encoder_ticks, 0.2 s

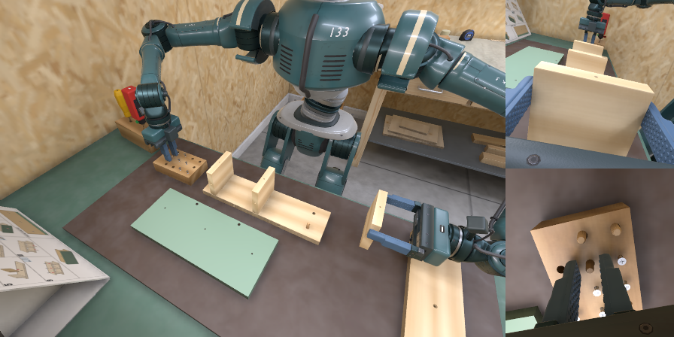R joints 77 72 -91 114 -99 79 131, 389 -334 914, -1 0 -100, -100 -2 1, 20. L joints 43 77 -74 89 -3 77 -122, 375 278 991, 3 -100 -1, -100 -3 0, 100. Torso joints 435. Base. Camera 769 206 1429, -61 -37 -70, -50 86 -2
2922,2872,1007,3345,920,2947,3540,20,2535,2923,1202,3059,2015,2922,665,100,435,0,0,2048

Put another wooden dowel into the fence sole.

2922,2872,1008,3345,920,2947,3540,2,2535,2922,1202,3059,2015,2922,665,86,435,0,0,2048
